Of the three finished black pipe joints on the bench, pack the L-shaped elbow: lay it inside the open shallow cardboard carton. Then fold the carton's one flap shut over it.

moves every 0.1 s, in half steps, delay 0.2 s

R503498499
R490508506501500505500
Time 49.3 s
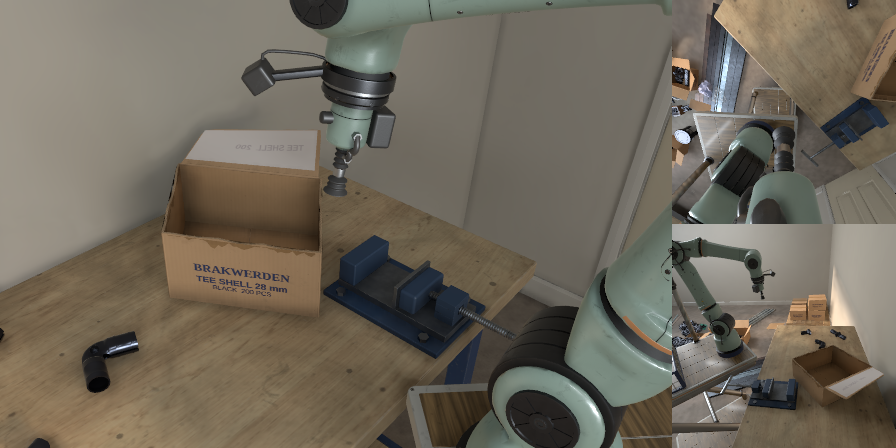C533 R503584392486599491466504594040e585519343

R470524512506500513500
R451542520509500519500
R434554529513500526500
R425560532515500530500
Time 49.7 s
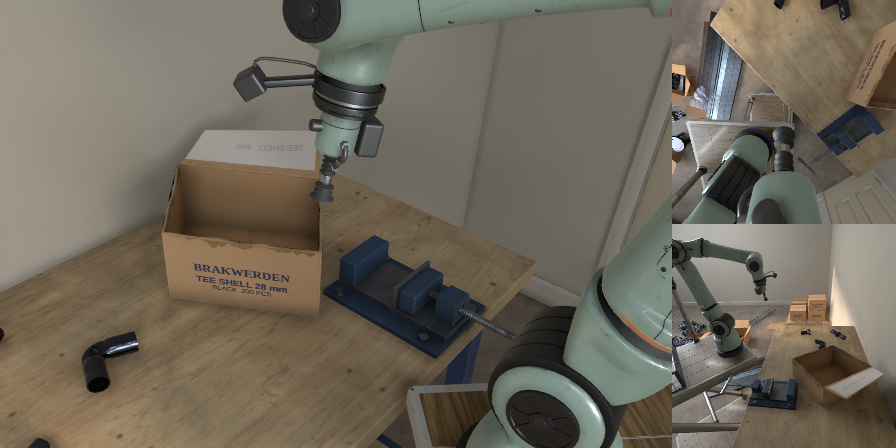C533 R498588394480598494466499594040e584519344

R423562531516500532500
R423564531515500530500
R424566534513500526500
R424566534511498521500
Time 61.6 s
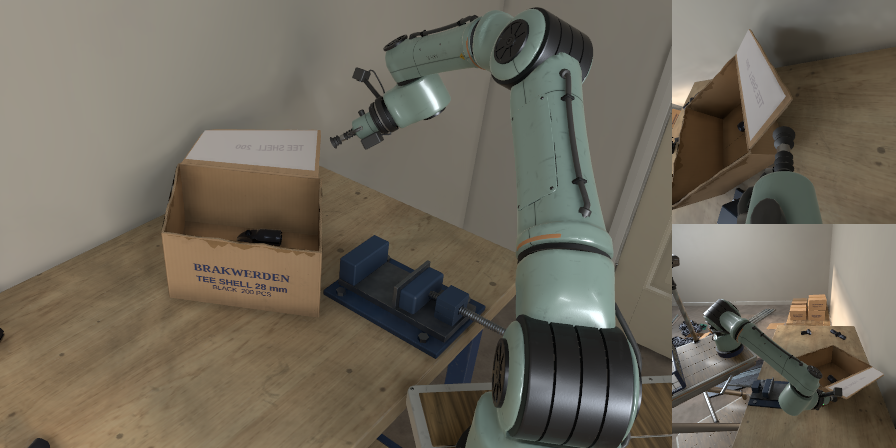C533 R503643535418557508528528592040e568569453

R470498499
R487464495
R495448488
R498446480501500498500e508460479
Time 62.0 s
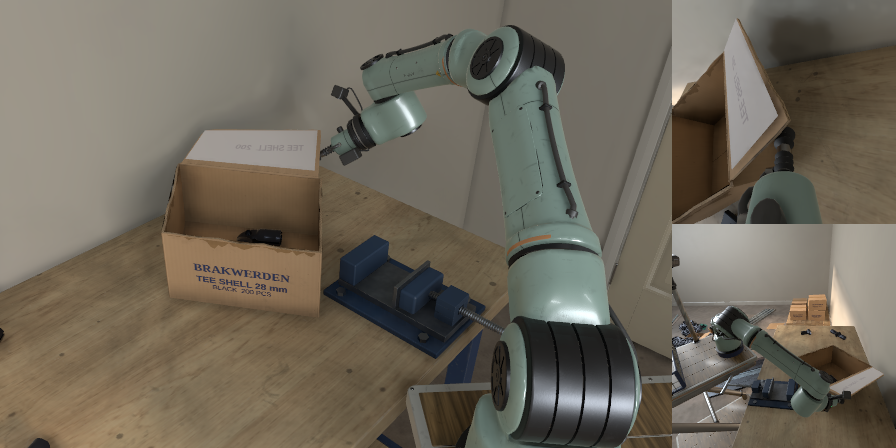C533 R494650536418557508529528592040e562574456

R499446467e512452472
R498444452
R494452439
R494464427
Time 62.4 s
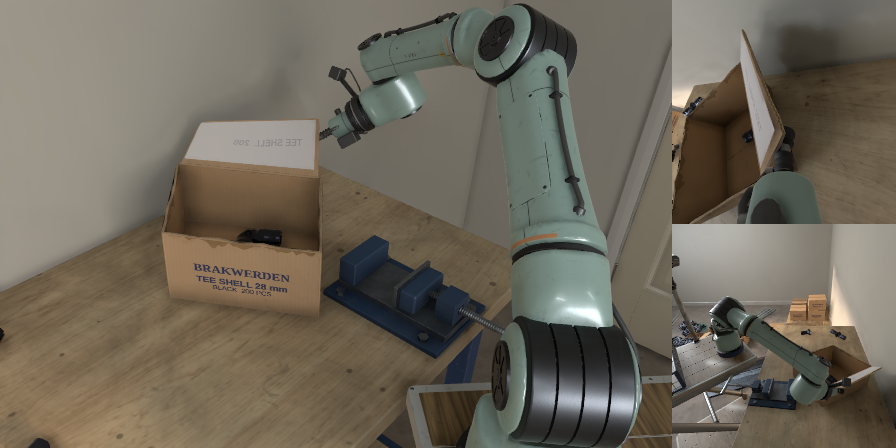C533 R493639531419558508529528592040e563565451

R492482419
R493500417
R494518424
R493532433
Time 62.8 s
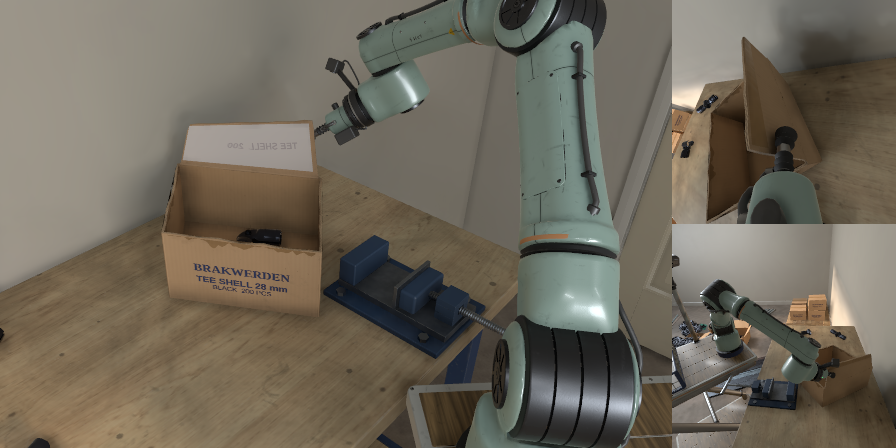C533 R491631516419558508529528592040e565552442

R496538449
R499538462
R499536474e517518515
R500532481e516520516
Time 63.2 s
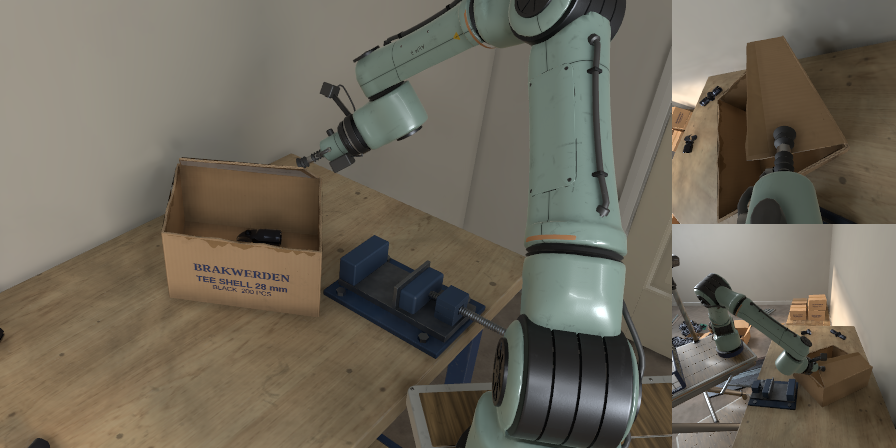C533 R490638502419558508529528592040e568548439

R502526489e508516514
R501518494e503512511
R502514497e502510508
R501508498e501508505
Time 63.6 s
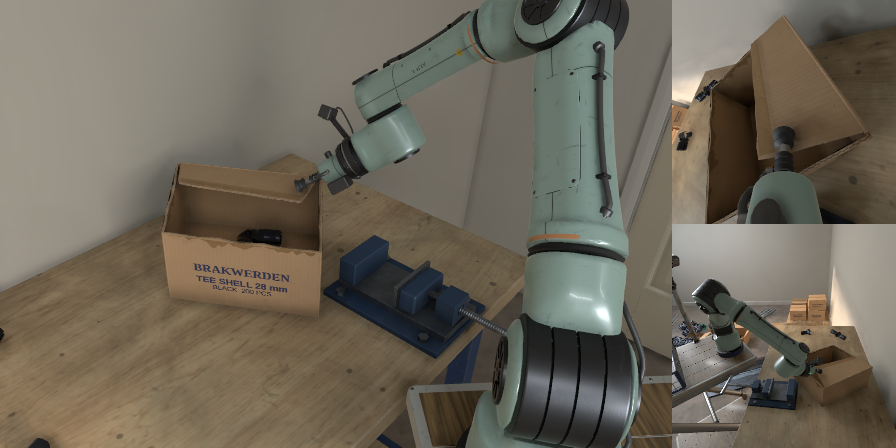C533 R489645498419558508529528592040e571552441

R503504499e501504503
Re499502502
hold
hold
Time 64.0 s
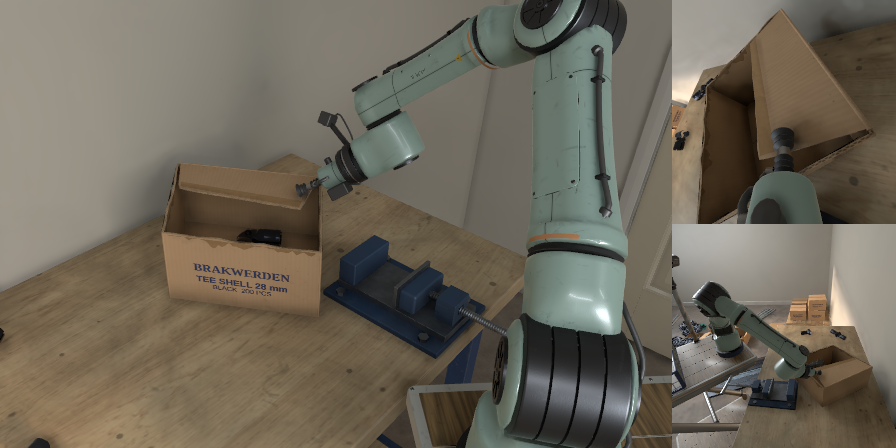C533 R489648498419558508529528592040e571554443

R502480497
R505460496
R509440496
R513428498
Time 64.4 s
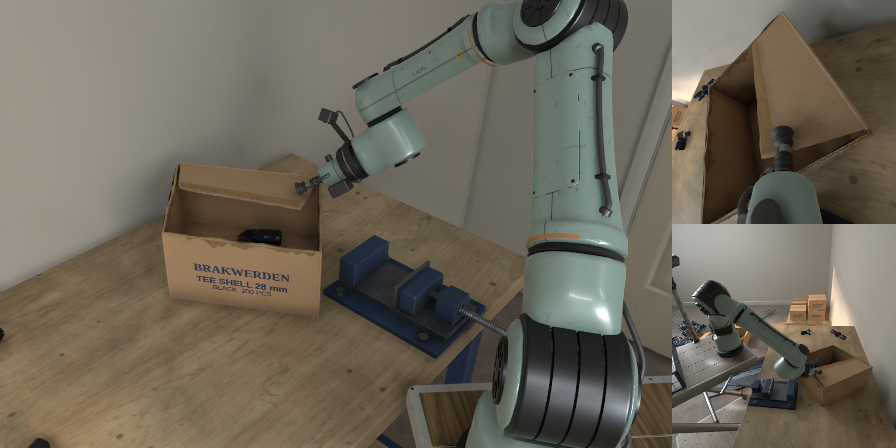C533 R490645498419558508529528592040e571553442

R517422499
R518422497
R516432496
R514446496
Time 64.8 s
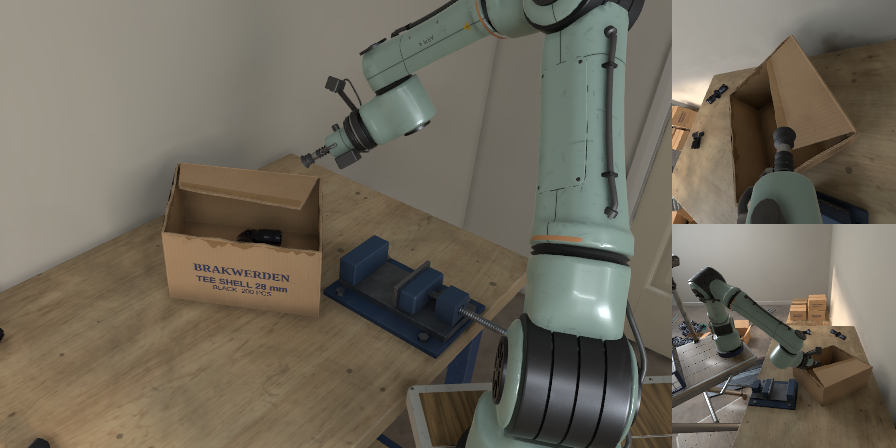C533 R492630497419558508529528592040e570543433

R508468498
hold
hold
hold
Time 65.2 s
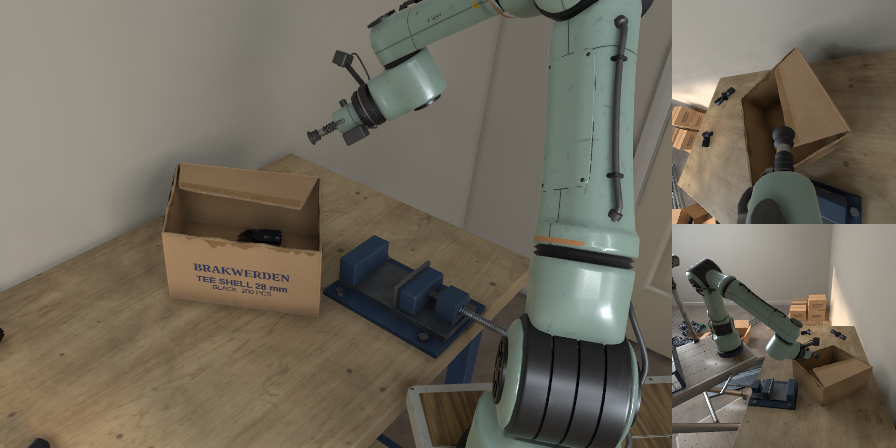C533 R494621497419558508529528592040e569537426

hold
hold
hold
hold
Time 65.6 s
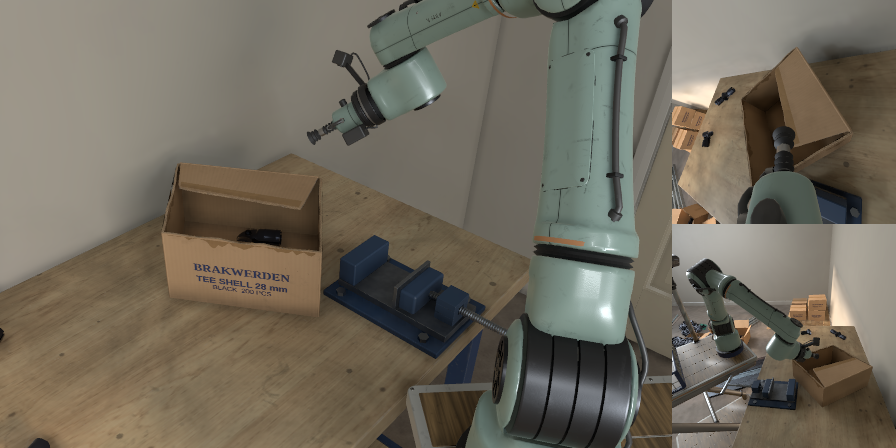C533 R494621497419558508529528592040e569537426

hold
hold
hold
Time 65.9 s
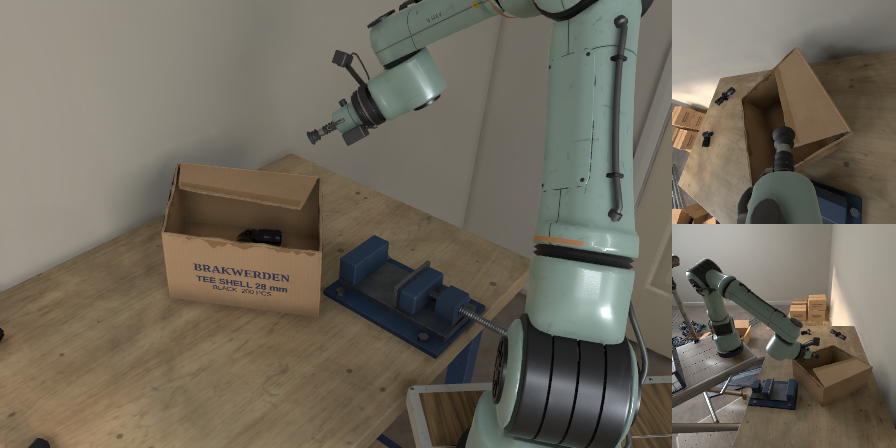C533 R494621497419558508529528592040e569537426

hold
hold
hold
hold
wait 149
done
